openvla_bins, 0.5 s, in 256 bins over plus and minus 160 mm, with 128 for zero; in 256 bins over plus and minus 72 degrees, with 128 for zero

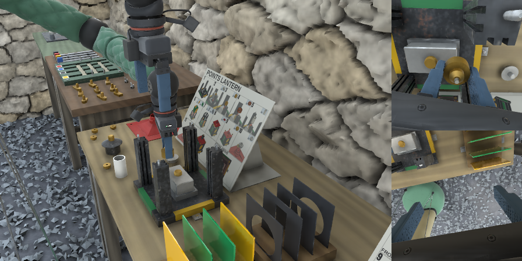R -85 -70 734, 3 90 43, 46 37 -81, 110. L -84 60 1100, 3 90 44, -25 -42 88, 37. Camera 660, -4 -90 -43

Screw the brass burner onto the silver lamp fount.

128 128 128 128 128 128 255 149 140 102 128 112 120 1
